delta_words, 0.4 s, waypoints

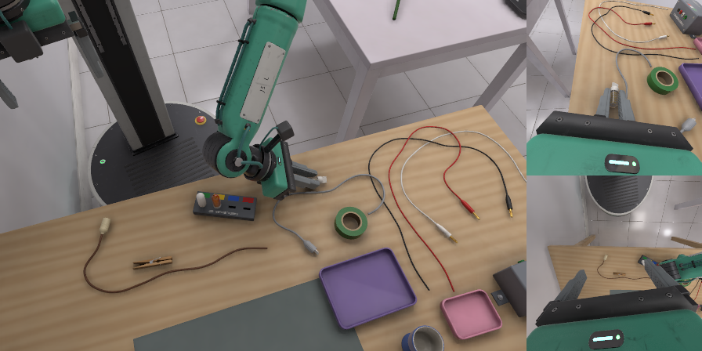R -292 383 370, 0 100 0, 87 0 49, 110. L 107 667 375, 80 59 9, 12 0 -99, 15. Camera 684, 1 87 50, 100 -1 0

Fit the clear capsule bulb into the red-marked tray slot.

R right 0 tipaway 0 L left 5 up 33 near 2 tipnear 4 ccw 2 tipleft 1 close 5
